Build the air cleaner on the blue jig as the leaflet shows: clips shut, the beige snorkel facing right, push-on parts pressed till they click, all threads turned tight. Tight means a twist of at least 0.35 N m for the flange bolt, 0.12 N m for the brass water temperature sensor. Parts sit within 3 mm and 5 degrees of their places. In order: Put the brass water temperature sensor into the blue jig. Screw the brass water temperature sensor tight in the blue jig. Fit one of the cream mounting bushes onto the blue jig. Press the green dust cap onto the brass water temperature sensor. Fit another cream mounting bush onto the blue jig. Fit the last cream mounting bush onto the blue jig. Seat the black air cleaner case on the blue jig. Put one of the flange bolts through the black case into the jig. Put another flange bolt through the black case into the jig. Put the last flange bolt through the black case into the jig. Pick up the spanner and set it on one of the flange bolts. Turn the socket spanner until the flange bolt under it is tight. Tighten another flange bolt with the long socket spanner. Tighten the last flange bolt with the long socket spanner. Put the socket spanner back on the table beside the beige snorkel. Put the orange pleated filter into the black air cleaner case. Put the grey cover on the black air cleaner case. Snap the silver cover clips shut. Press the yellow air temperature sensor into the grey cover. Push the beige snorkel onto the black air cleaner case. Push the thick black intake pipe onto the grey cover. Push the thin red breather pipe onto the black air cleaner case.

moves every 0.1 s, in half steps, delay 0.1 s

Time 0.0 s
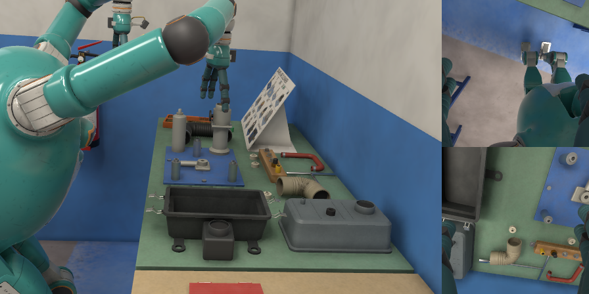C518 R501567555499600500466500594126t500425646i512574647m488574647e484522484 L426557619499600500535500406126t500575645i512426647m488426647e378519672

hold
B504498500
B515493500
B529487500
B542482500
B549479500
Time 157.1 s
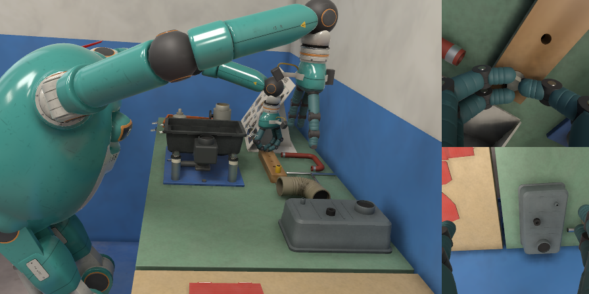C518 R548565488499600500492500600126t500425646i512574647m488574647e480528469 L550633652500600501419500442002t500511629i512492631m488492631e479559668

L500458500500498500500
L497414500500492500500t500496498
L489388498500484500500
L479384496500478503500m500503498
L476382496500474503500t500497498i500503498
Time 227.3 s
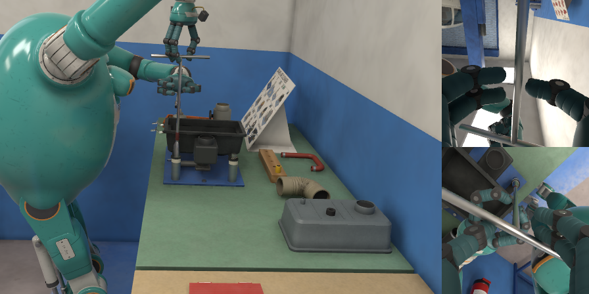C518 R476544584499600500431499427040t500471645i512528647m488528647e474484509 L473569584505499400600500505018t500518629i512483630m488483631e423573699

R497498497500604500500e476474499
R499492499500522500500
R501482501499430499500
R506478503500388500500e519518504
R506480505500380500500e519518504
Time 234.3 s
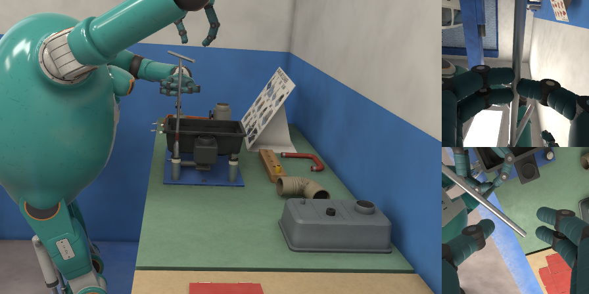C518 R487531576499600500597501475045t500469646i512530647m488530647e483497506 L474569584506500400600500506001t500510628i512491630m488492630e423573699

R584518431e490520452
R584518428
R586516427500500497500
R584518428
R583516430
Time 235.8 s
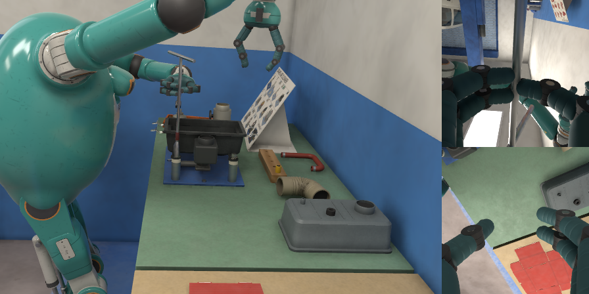C518 R526539543500600500594500467045t500468645i512530646m488531647e481507491 L474567584506500400600501506001t500510628i512491630m488492630e424571700

R523500508500578500500t500513497i500490498m500490498e506492520 L550436506501498501500
R523500508500578500500t500495501i500503501m500503501e506492520 L579454506500496500500
R523500508499578499500 L601468510499496499500
R523506508499578499500t500492502 L608480511499496501500
R523498508500580497500 L611476511500494500500
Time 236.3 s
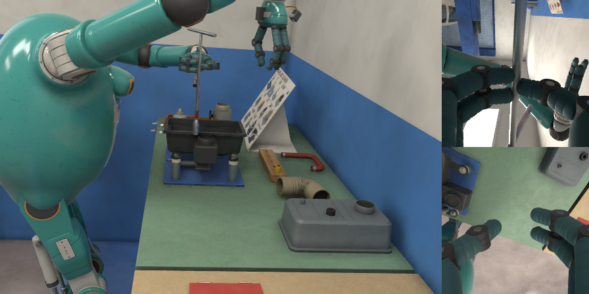C518 R533539545499600500547500412034t500474644i512526646m488526646e483504496 L490551585507500400600501507001t500510629i512491630m488492630e433561695

R521498506500578500500 L608478511500494500500
R521500506500580500500 L601486510500494500500
R523500508499580499500 L567520505
R517496514500574497500 L528558502
R493472540501546499500 L507578501
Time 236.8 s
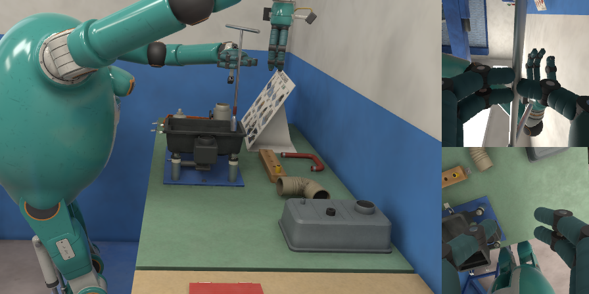C518 R539539547500600499474499403040t500471645i512528646m488528646e485503502 L517549588511500401599500511001t500510629i512492630m488492630e445558681

R468448566 L500572500500498500500
R454452583e492458550 L499544501
R448468591e489458550 L499518501
R446484592e493470548
R448498594
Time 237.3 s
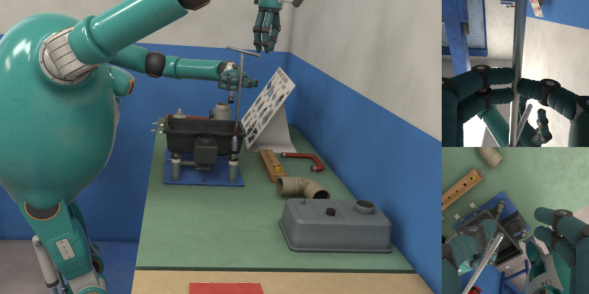C518 R533530563500600500455500411040t500471645i512528646m488528646e484496513 L518563588512500401599501512001t500510629i512492630m488492630e444566679

R449504595
R450500591500500500500
R468500555
R489500517
hold
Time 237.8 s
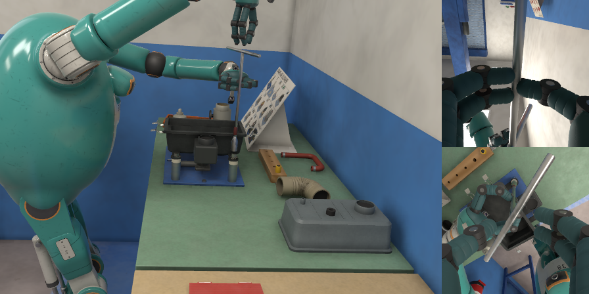C518 R519529588500600499455499410040t500471645i512528646m488528646e484492526 L518564588512500401599501512001t500510629i512492630m488492630e444566679

hold
hold
Lt500480484i500518487m500519486
L499498501
hold
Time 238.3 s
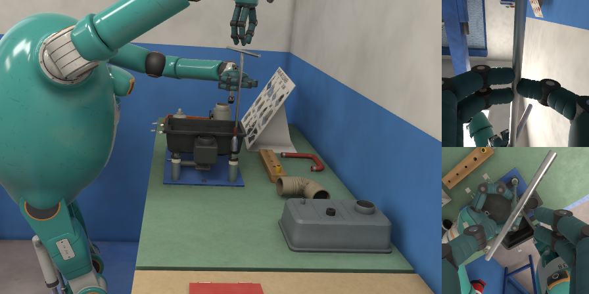C518 R519529588500600499455499410040t500471645i512528646m488528646e484492526 L518564588512500401599501512001t500510629i512492630m488492630e444566679

hold
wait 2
L501502499500496500500
L504504496501492501500
L503506497
L501504499500496500500
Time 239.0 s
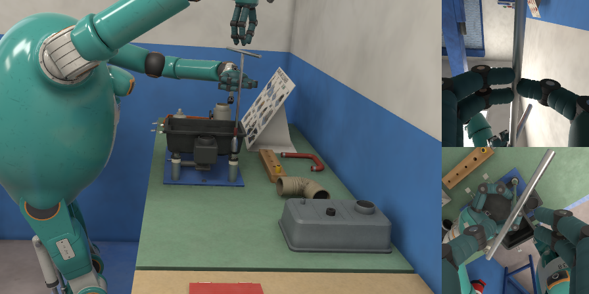C518 R519529588500600499455499411040t500471645i512528646m488528646e484492526 L518564588515501401599501515001t500510629i512492630m488492630e443566680

L501506499
L500506500
L500508500
L500508500
L500508500
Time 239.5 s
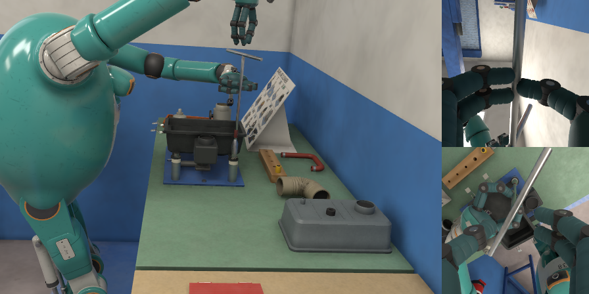C518 R519529588500600499455499411040t500471645i512528646m488528646e484492526 L518566587516501401599501516001t500510629i512492630m488492630e443568680

L500508500
L500508500
L500506500
hold
hold
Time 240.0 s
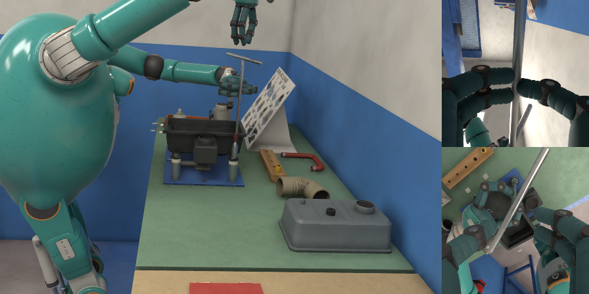C518 R519529588500600499455499410040t500471645i512528646m488528646e484492526 L518568587516501401599501516001t500510629i512492630m488492630e443569679

R499504501500460500500
R500508503499418501500
R500508503499402501500
R499508501500402500500e507510498
R499508501500402500500e506510497
